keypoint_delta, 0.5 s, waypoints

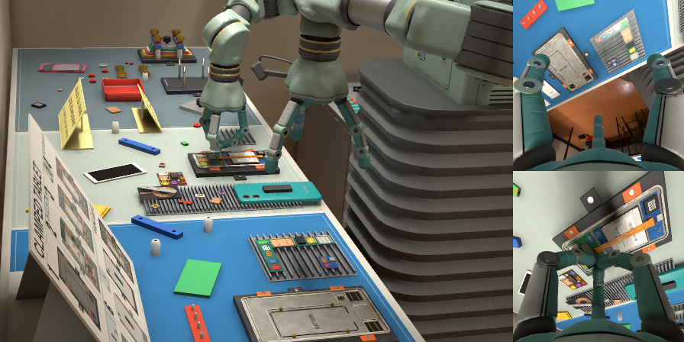R -36 651 1648, -1 100 0, 68 0 -73, 5, tips 0 -13 133, 5 3 132, -12 7 133. L 110 474 1204, 0 100 0, -22 0 97, 142, tips 0 82 147, 71 -41 147, -71 -41 147. Base. Camera 696, 2 39 92, 100 -6 0

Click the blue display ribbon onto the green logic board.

R510515530506500496500500504t500505496i492496494m507496494 L500500500 B500500500
